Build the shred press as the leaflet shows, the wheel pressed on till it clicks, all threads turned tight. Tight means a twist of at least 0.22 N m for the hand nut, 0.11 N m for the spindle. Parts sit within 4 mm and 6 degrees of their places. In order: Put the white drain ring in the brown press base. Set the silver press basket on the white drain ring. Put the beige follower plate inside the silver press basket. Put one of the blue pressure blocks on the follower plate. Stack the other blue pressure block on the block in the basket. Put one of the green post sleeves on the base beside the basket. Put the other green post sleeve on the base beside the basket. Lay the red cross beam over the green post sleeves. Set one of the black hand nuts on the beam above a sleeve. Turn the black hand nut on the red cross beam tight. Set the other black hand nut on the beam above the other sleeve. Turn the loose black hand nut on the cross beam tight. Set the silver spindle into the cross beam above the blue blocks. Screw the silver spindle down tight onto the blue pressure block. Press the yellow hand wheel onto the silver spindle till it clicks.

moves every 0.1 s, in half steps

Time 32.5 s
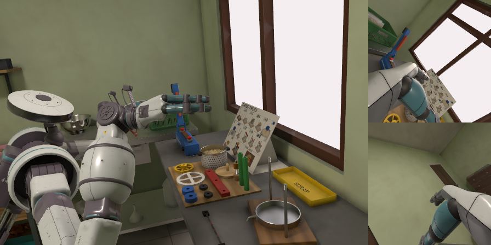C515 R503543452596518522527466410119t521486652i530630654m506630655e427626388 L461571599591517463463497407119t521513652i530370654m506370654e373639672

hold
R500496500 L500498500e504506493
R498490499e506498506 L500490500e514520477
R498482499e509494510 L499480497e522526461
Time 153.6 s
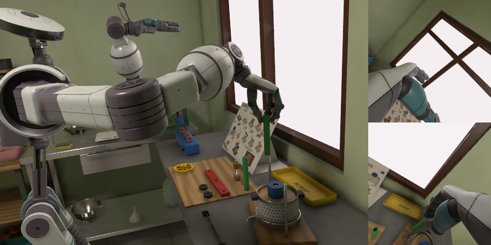C515 R562569500502600496599498510006t521545653i534566653m509578655e470529404 L486476609592517465465497407119t521514652i530370654m506370654e426571648

R503508497
R503508497
R503508497
R504508499
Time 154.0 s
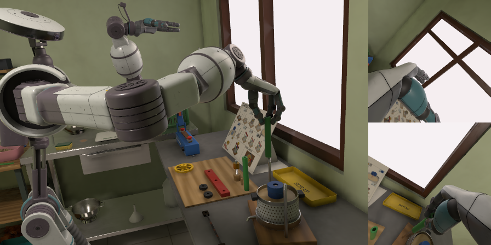C515 R563571499502600496599498510006t521545653i533566653m509578655e470529404 L486476609592517465465497407119t521514652i530370654m506370654e426571648

R504510499
R502510501
R500510500
R498508499
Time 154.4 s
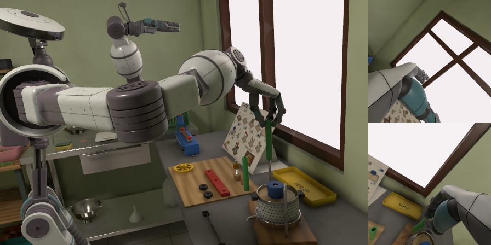C515 R564573499502600496599498510006t521545653i533566653m509578655e470530404 L486476609592517465465497407119t521514652i530370654m506370654e425571648

R497508501
R497504501
Rm499478489
hold
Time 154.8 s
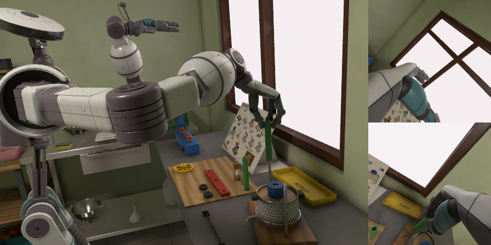C515 R563574500502600496599498510006t521545653i533566653m510578655e470531403 L486476609592517465465497407119t521514652i530370654m506370654e426571648

hold
R500520500
R500542500
R500558500
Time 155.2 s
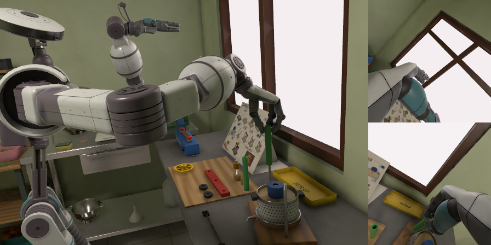C515 R563580500502600496599498510007t521545653i533566653m511578655e470532403 L486476609592517465465497407119t521514652i530370654m506370654e425572648

R500562500e495512496
R500568500
R500566500
R500572500i499496498m497477488
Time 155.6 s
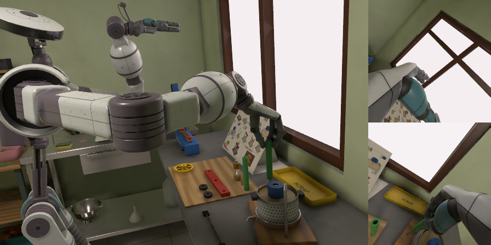C515 R563595499502600496600498510006t521545653i533566653m511578655e470536403 L486476609592517465465497407119t521514652i530370654m506370654e425572648

R500570500
R500568500
R500568500e501516503
R500562500e501512503
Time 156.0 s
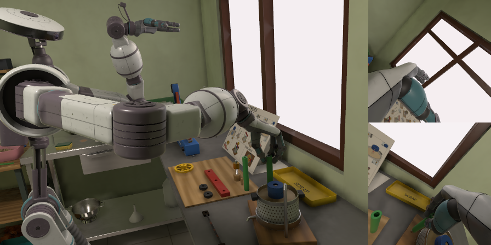C515 R563610499502600496599498510006t521545653i533566653m510578654e470540404 L486476609592517465465497407119t521514652i530370654m506370654e425571648

R500554500
R500538500
R500524500
R500510500
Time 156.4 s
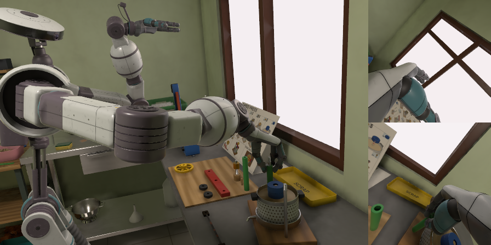C515 R563617499502600496600498510006t521545653i533566653m510578654e470543405 L486476609592517465465497407119t521514652i530370654m506370654e425571648

hold
Rt501529488i499497499
hold
Rt501522491i499498499m498482491
Rt500508498i500499500m499494498
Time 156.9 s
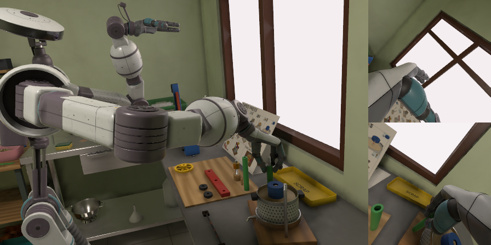C515 R563617499502600496600498510007t521545653i533566653m510578654e470543405 L486476609592517465465497407119t521514652i530370654m506370654e425572648

Rt500499500i500500499m501500500
Ri500501500m501500500
Rt500499500m501500500
Ri500501500m500500499
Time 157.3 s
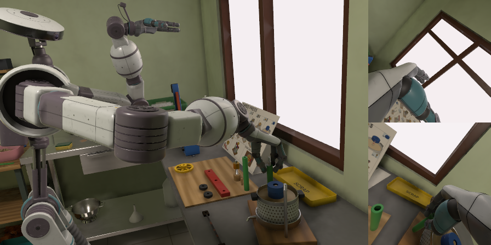C515 R563617499502600496600498510011t521543653i533567653m510580655e470543405 L486476609592517465465497407119t521514652i530370654m506370654e425572648

Rt500498499i500503500m500502499
Rt500492500i501512501m499506500
Rt501487500i501518501m499510500
Rt501490500i500515501m499508500
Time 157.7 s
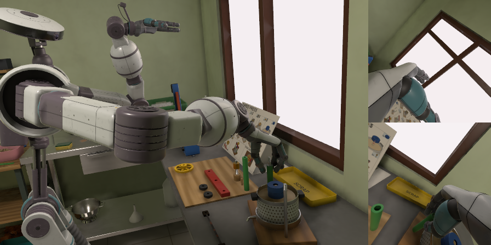C515 R563617499502600496600498510026t521536653i534578654m509586655e470543405 L486476609592517465465497407119t521514652i530370654m506370654e425571648

Rt501495500i499507501m500503500
Rm500498500
Rm500497500
Rm500497500
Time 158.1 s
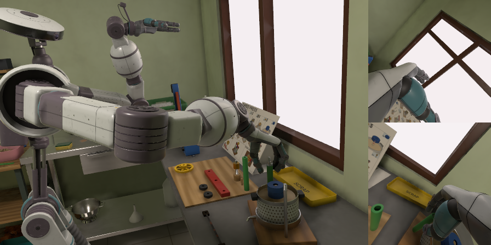C515 R563617499502600496600498510036t522530653i533585655m509588654e470543405 L486476609592517465465497407119t521514652i530370654m506370654e425571648

Rm500497500
hold
hold
hold
hold
